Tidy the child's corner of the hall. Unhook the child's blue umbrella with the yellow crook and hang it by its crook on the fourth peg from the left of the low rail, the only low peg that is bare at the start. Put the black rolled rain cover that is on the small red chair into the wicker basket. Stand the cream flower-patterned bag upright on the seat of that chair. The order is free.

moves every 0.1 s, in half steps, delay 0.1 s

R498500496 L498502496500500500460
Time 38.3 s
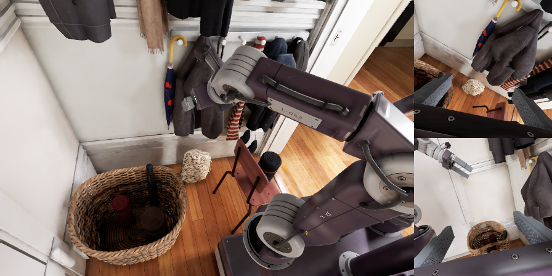C549 R621630394401507487487502599110e671577361 L511603370484573567587478544110e571558285

R507504500501502498500 L491506504502502501460
R520508506499504497500 L482510517506502501460
R538514514499506494500 L474518538510504504460
R556518523500508493500 L464524558515508507475
R567520528499510490500 L458528575520510510500
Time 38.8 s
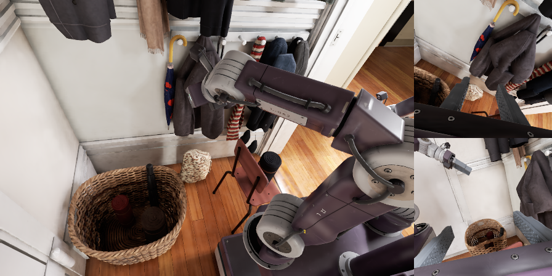C549 R628632397401510490491503600110e673578361 L507605376485569571589478540045e568558287

R572522528499512490500 L455530583523508512500
R562518522501512491500 L455530587522506514500
R544514516500508493500 L458530589521504515500
R524508508500504496500 L460528591523502517500
L462528592523502517500
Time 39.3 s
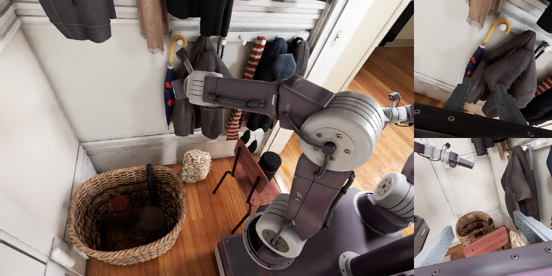C549 R643636403401517499499504600110e682583361 L496612400483553583594482531045e553558299

L463526590520500517500
L464526591519500519500
L468524593521498520500
L468524593521496520500
L470524590521496520500
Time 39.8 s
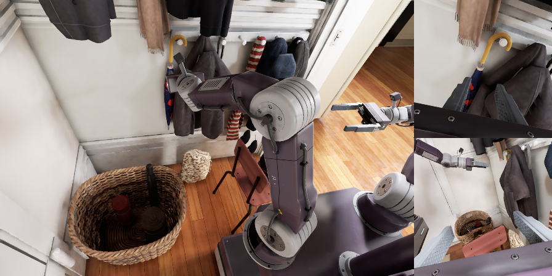C549 R644636404402517499500504600110e682583361 L487619425476535591596493528045e539564316

L473524585521496520500
L478520569518494516500
L485514550513494513500
L492506528509496508500
hold
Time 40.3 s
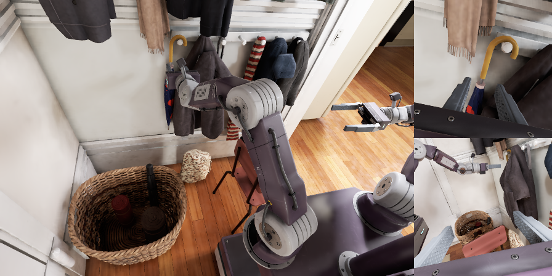C549 R644636404402517499500504600110e682583361 L482625444469519593595502531045e532577333

hold
hold
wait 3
R496502495 L496500495
hold
hold
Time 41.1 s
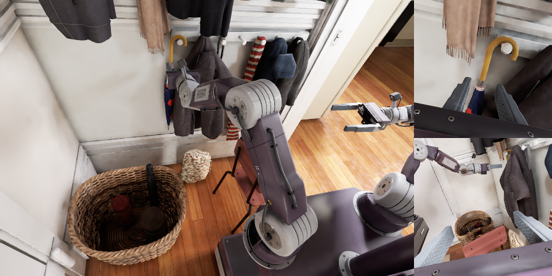C549 R644637404401517499500504600110e682583361 L482625445468517593595502532045e532578334

hold
L492504514
L484504533
R498500496 L481508549498500499500
L478506557
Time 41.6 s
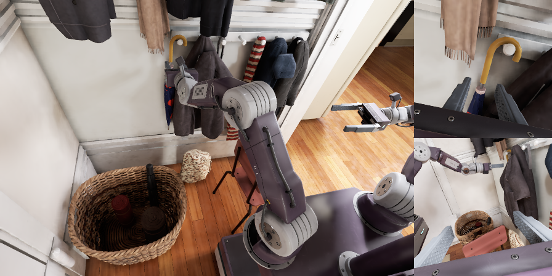C549 R644637403401517499500504600110e682583361 L480625450468517593595502532045e531581337

L479506556
L483506550
L486504538
L488502528
L492502514
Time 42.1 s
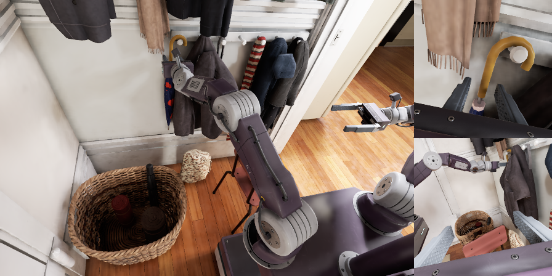C549 R644637403401517499500504600110e682583361 L475626463469518593595502531045e527593345

hold
hold
hold
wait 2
L503502495
hold
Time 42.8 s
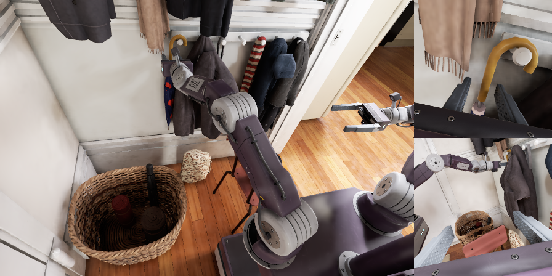C549 R644637403401517499500504600110e682583361 L475627465468518593595502532045e527596347

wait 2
L499502494500500500460
L499502494500500500460
L500502496500500500460
L500502496500500500460
L500502496500500500486
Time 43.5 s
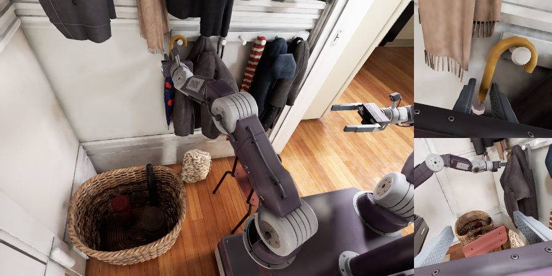C549 R644637403401517499500504600110e682583361 L475627465468518593595503532014e527595347

hold
L498500496
L498488496
L498476492501500503500
L503468476500500504500
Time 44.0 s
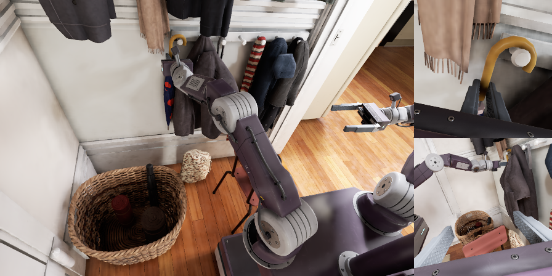C549 R644637403401517499500504600110e682583361 L475625465468519593595503532014e527595347

L508474458499500506500
L513484442500500504500
L517496431499502506500
L528506418494508510500
L540512409487512513500
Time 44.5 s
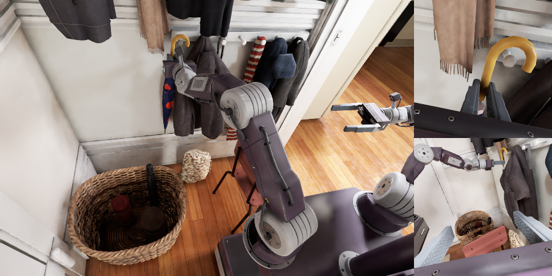C549 R644637403401517499500504600110e682583361 L478621452468519593595509531014e530583339

L554512406486514510500
L565508411487516506500
L574498419488516504500
L582486429491516504500
L587472444493514500500
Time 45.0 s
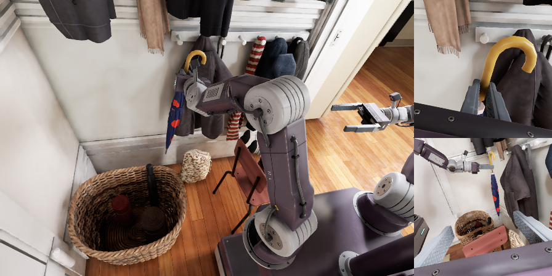C549 R644637403401517499500504600110e682583361 L495622429478528593597518518014e538567322

L588456458493510496500
L585442473495508497500
L584434486498506496500
L584432498499504494500
L585430508500500493500
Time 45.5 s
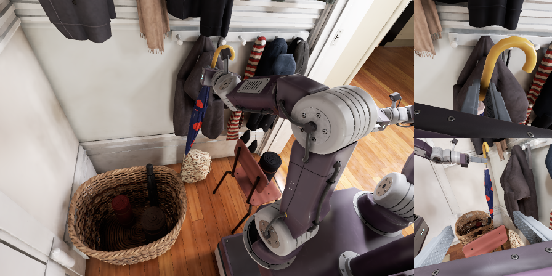C549 R644637403401517499500504600110e682583361 L519609421485535592598515510014e553559306

L581424518504498493500
L577424524507494493500
L576434533508492491500
L581446541508490486500
L579464554512488481500
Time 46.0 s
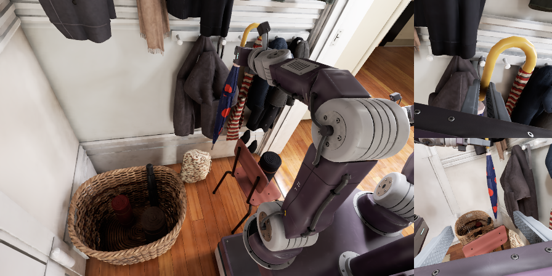C549 R644637403401517499500504600110e682583361 L541593428482534592598507516014e559558300

L575482565515486476500
L562512574513484475500
L547540576508484476500
L524564574504484479500
L507578573502484482500
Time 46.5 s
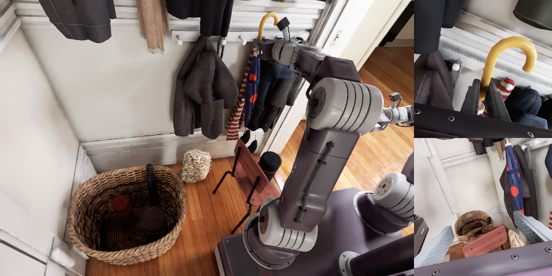C549 R644637403402517499500504600110e682583361 L558594448475530592594485530014e563562317

L489586566499484487500
L477590559497486489500
L468588551498486492500
L464582543499488494500
L466566528498490496500
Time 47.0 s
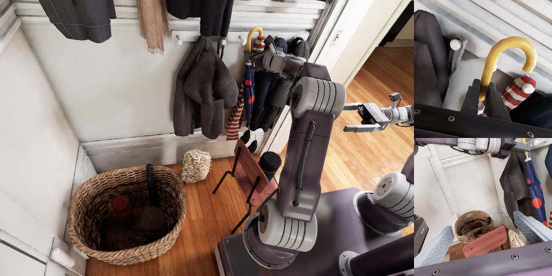C549 R644637403402517499500504600110e682582361 L554615466465532588587475543014e567575340

L472548515497494498500
L480528502
hold
hold
hold
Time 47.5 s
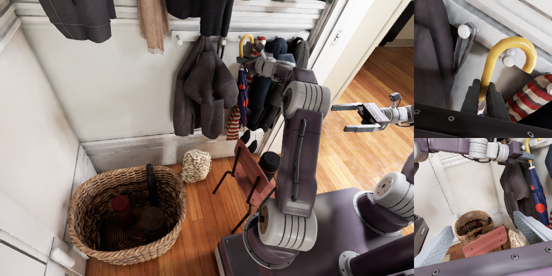C549 R644637403401517499500504600110e682582361 L550623470463534586585475547014e567583347

L497502493501498498500
hold
L497502498502502501500
L490502505503504507500
L483502515503504511500
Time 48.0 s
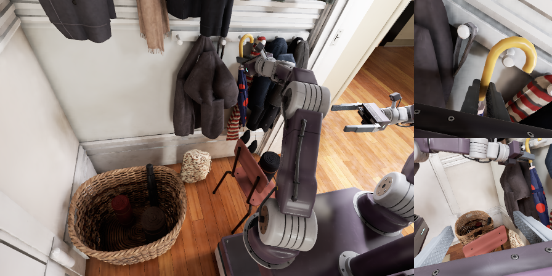C549 R644637403401517499500504600110e682583361 L550623471462534586585475547014e567583348

L481502523503506514500
L480502528504508512500
L480504528504506512500
L485506521504504509500
L491518511504504505500
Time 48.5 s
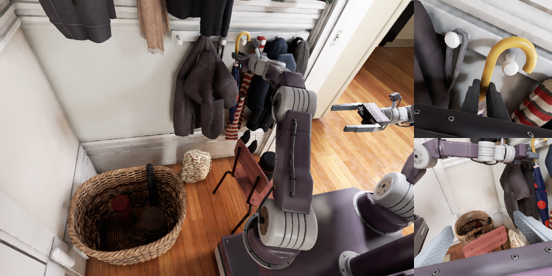C549 R644637403402517499500504600110e682582361 L545623479463528589589485542014e565590353

L496522502505502503500
L498524496
L498520492
hold
hold
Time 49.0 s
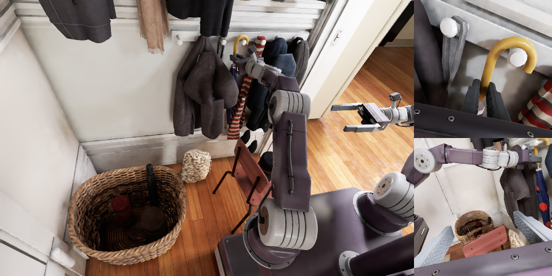C549 R644637403401517499500504600110e682583361 L544628482463526589590486541014e564596356

hold
hold
hold
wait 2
L496502488
hold
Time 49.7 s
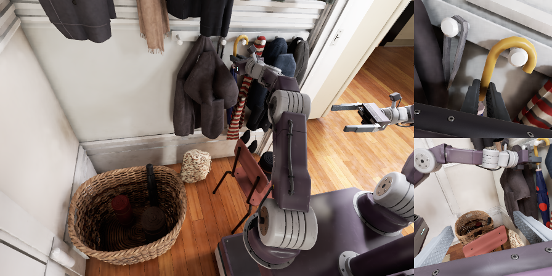C549 R644637403401517499500504600110e682583361 L544628482463526589590486541014e564595356

hold
hold
L497502489500500500531
hold
hold
hold
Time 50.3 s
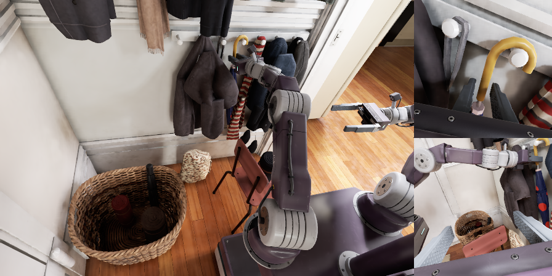C549 R644637403401517499500504600110e682583361 L544628481463526589590487541043e564595356

hold
hold
L501504484
L506500468
L511496453
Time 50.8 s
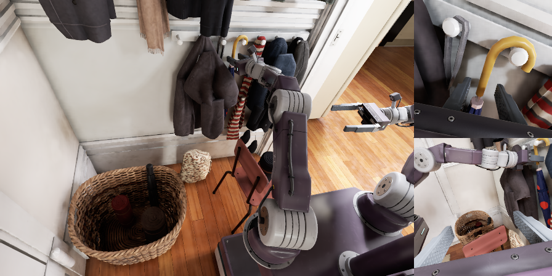C549 R644637403401517499500504600110e682583361 L545628481463526589590487541045e564595356

L514494440
L518494429
L524490420500502500500
L536484416499504502500
L552478417493506503500
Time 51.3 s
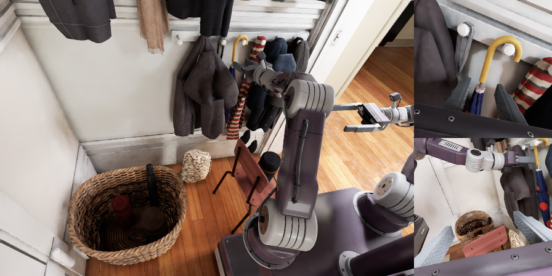C549 R644637403401517499500504600110e682583361 L551625464465526590591487539045e566580345

L566474421491510504500
L571470424488514504500
L572470422488516504500
L572472422490516505500
L572472422490516505500
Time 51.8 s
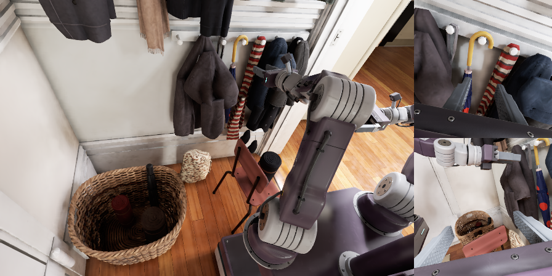C549 R644637403401517499500504600110e682583361 L569617444474532591595493529045e570566327

L572472422491516504500
L570474421492518505500
L567476424492518505500
L557480434493514503500
L542486451494512501500
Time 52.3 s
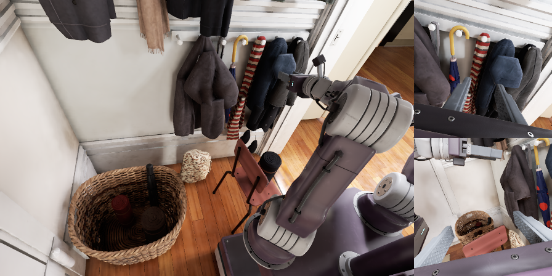C549 R644637403401517499500504600110e682583361 L588610424486537592599499515045e568559309

L526494469
L510498485497504501500
hold
L498502499500500500500
hold
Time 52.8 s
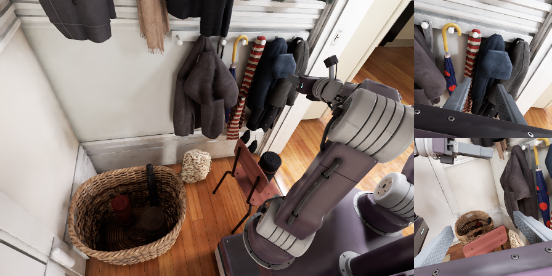C549 R644637403401517499500504600110e682583361 L593608419490539591599500510045e567558303

hold
R498502496 L498502496
R498508496e509524513 L498508496e512512519
R499514497e509534513 L498516496e512520519
R499522497e507542511 L498524496e512528519
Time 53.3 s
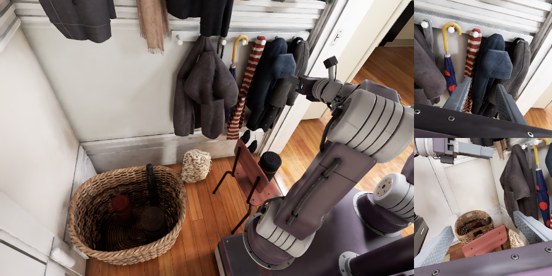C549 R644638403402517499500504600110e682583361 L593609419490539592599500511045e567559304

R498530496e507548511 L498530496e512536519
R498538496e507554511 L498538496e512544519
R498544496e509560513 L499544497e513548520
R499550497e510564514 L499552497e512548522
R499552497e509566515 L498554496e514548523
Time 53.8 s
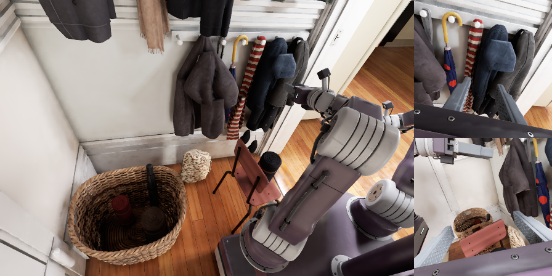C549 R644648403401517499500504600110e682592361 L593619419490539592599500511045e567568304

R497546498e509562513 L497548498e512548519
R497544498e507560511 L497546498e512548519
R498544496e507560511 L498544496e512548519
R499544497e508560510 L499544497e512546519
R499542497e507558511 L499544497e512546519
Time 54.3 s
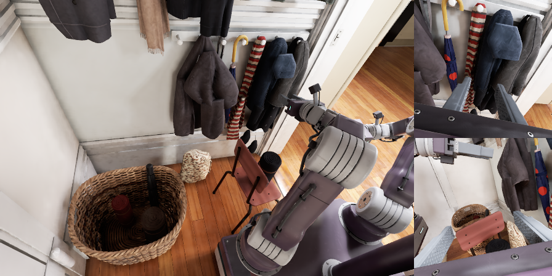C549 R644660403401517499500504600110e682604362 L593631419490539592599500511045e567579304

R498540496e508556510 L498542496e510546518
R498542496e507558511 L498544496e510546518
R499542497e507558511 L498542496e510546518
R498540499e508558510 L498542499e510546518
R497542498e507558511 L498544499e510546518
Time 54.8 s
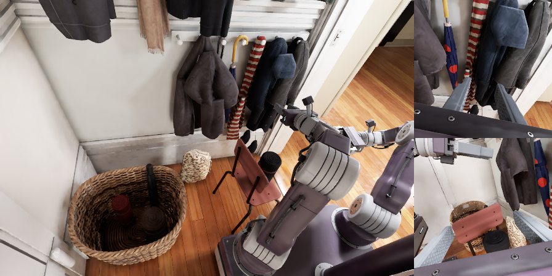C549 R644671403401517499500504600110e683616362 L593643419490539592599500511045e568590305

R498542496e508558510 L498544496e510546518
R499542497e508556510 L498542496e509546515
R499540497e506556509 L499540497e509546515
R499542497e506558509 L499544497e511546516
R498542496e506556509 L499544497e511546516
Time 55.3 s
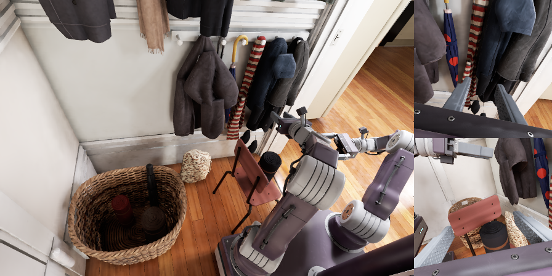C549 R644682403401517499500504600110e683627362 L593654419490539592599500511045e568602305

R497540498e506556509 L497540498e509546515
R498540499e506556509 L497542498e509546515
R499544497e508558510 L499544497e511546516
R499542497e508556510 L499542497e509546515
R499540497e506556509 L499542497e509546515
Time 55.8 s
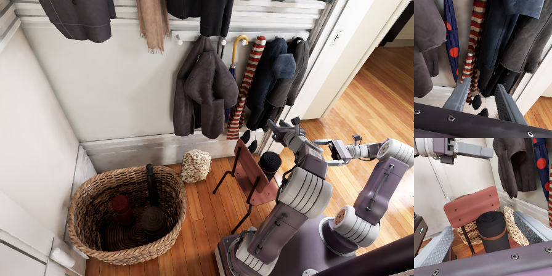C549 R644694403401517499500504600110e683638362 L593665419490539591599500511045e568613305

R498542499e506558509 L497544498e509546515
R498544499e506558509 L498544499e509546515
R498544496e506556509 L499544497e509546515
R498542496e506556509 L499544497e509546515
R499542497e506556509 L499544497e509546515
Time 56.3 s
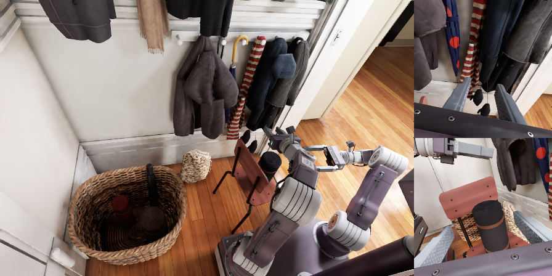C549 R644705403401517499500504600110e683650362 L593676419490539592599500511045e568624305

R498540499e506556509 L498542499e508546514
R498542499e506556509 L498542499e508546514
R498540499e505554508 L498540496e509546513
R499534497e506552506 L498534496e507544511
R499526497e504544505 L499526497e505540510
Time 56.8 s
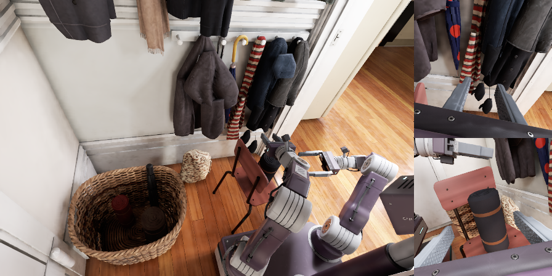C549 R644716403401517499500504600110e682661362 L593687419490539591599500511045e568636305

R499518497e506534506 L498520499e507528511
R498510499e506524509 L498512499e508516514
hold
L499504497
hold
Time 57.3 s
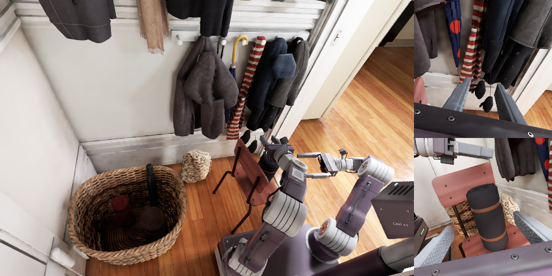C549 R644719403401517499500504600110e682666361 L593690419490539592599500511045e567641304

hold
R499502497
L504504493498500499540
L515508483496502500540
L529514469490504501540
L543522454482504498540
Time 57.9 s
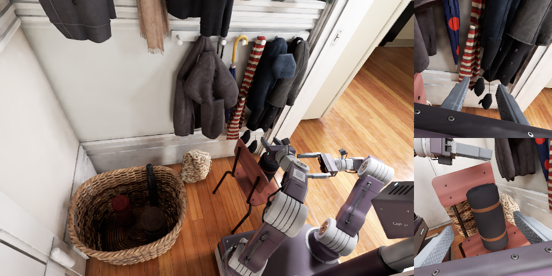C549 R644719403401517499500504600110e682666362 L595691417491541591600501510066e568641304

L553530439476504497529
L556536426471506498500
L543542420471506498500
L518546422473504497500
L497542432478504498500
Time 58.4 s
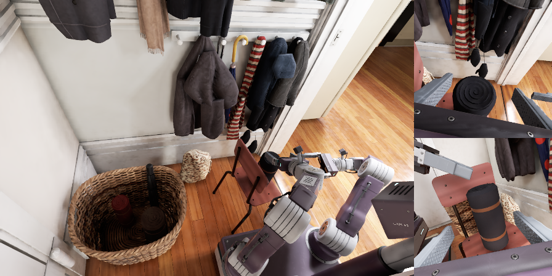C549 R644719403401517499500504600110e682666362 L608700400495561579600501505110e568641300

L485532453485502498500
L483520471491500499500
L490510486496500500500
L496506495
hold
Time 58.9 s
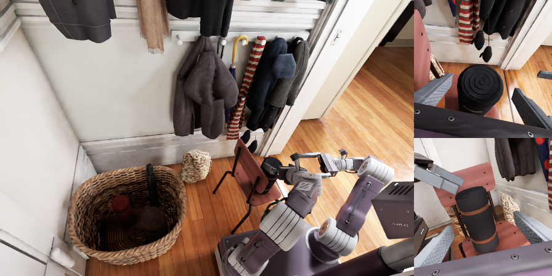C549 R644719403401517499500504600110e682666362 L605705391497568573600500504110e563640296

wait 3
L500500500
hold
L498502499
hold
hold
